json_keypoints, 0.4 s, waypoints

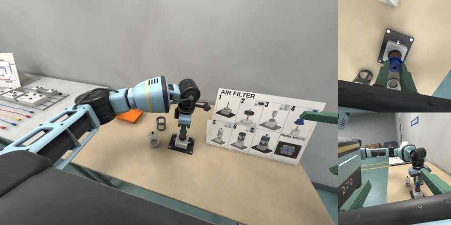R 341 -230 1226, 6 100 -7, 99 -5 9, 110. L 494 48 987, 0 0 -100, -100 -8 0, 23. Base. Head 15 42. Camera 141 23 1408, 71 20 -67, 26 -96 0
{"right": {"points": [334.2, -349.8, 1234.5, 276.7, -226.8, 1220.2, 406.0, -233.7, 1232.6]}, "left": {"points": [494.1, 48.1, 1106.8, 472.6, 46.6, 986.8, 515.0, 50.2, 986.7]}, "base": [0.0, 0.0, 0.000], "head": [0.267, 0.736]}

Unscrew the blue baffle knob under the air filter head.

{"right": {"points": [334.6, -350.3, 1234.1, 277.1, -227.3, 1219.9, 406.4, -234.3, 1232.2]}, "left": {"points": [494.7, 46.4, 1107.8, 488.8, 38.7, 987.8, 500.8, 54.7, 987.8]}, "base": [-0.1, -0.1, 0.000], "head": [0.265, 0.736]}
